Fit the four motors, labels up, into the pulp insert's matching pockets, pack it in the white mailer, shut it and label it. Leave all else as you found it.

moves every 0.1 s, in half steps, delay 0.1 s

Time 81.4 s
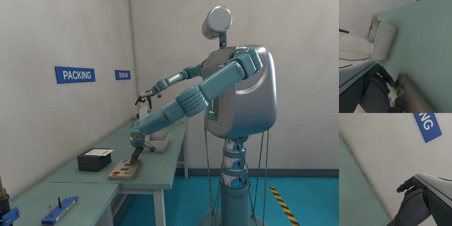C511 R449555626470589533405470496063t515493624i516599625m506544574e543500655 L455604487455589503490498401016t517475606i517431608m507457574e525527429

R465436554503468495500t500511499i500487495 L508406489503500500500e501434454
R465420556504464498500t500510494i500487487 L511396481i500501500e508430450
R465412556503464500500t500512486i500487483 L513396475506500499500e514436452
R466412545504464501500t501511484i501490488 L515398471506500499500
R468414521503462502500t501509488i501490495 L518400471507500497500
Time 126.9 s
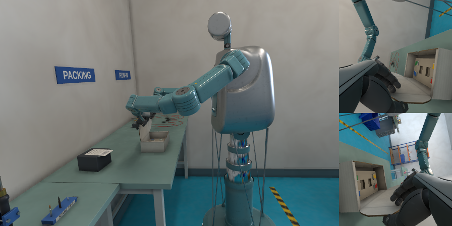C511 R467571586449581470526480405031t515523624i521569625m505570625e548536649 L461571526457580541454520413031t515477624i521431625m504430625e523531443

R511500491497538500500 L511500508500462500500t501498500
R508500489498538499500 L510498510500462500500
R506498487500538500500t501502500 L509500509500462500500
R508500489500538500500 L510500510503462500500
R509500487497538500500t502503500 L511500512503462500500t502497500m499500501
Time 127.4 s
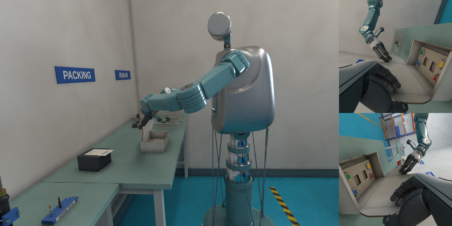C511 R469571585442580487495480402031t514523624i521569625m504569625e554536654 L463571527446580526483520403031t514477624i521431625m504431625e525527436

R509500484497536500500m500501501 L513500516501464498500
R510500475500536500500 L514500522500462500500t502496500
R510500472500536500500 L514498522500464500500
R505498482500524500500t501504500 L508498513500476500500m501500499
Rt501504499 L501500506500490500500
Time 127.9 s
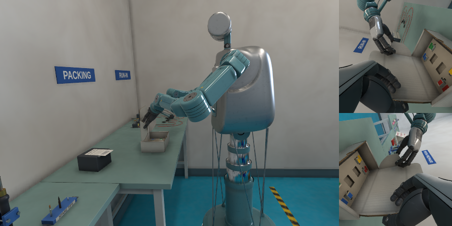C511 R472571580440580506464479409032t515523625i521569625m504570626e558545650 L467571532441580508515521403031t515477625i521431625m504431626e529537440

Rt501504499 Lt501495499
Rt501504499
Rt501504499
hold
R503502500504496498500t500501500i500495500m500494499 L501502498496504499500t500498500i500504500m500504500
R504504501508488496500 L502504497490512498500t500499500
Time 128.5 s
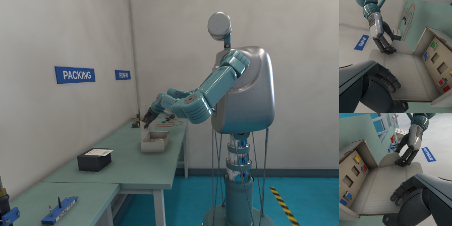C511 R471571580440580506463479409031t515524624i521569625m504570626e558545649 L466571532440580507516521404030t516476625i521431625m504431625e530537440

R504504501515482493500t500501500i500495500m500494500 L502504497485516497500i500505500m500504500
R503506502517480493500t500501500i500495500m500495500 L504506498483518496500i500505500m500504500
R505506503515480493500i500495500m500495500 L504506498483520496500i500505500m500504500
R506506502515482493500i500495500m500495500 L504506498483520496500i500505500m500504500
R503504500513484492500i500495500m500495500 L504504501486516495500i500505500m500504500
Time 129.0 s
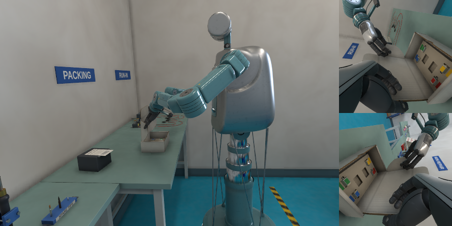C511 R473572580444582507478493403023t514522625i521561626m504560625e553538651 L467572531444582506500507400023t515476625i521439625m505438625e524529440

R502502494509488494500i500495500m500495500 L502502504489512495500i500505500m500504500
R501502491505494496500i500494500m500495500 L501502508i500505500m500504500
R500502490502498497500i500494500m500495500 L502500511497502498500i500505500m500504500
R500502490t501506499i500498499m500500499 L503502510i500506500m500504501
R502502494t501510498i500498498m500500499 L502502504500500500500m500504500
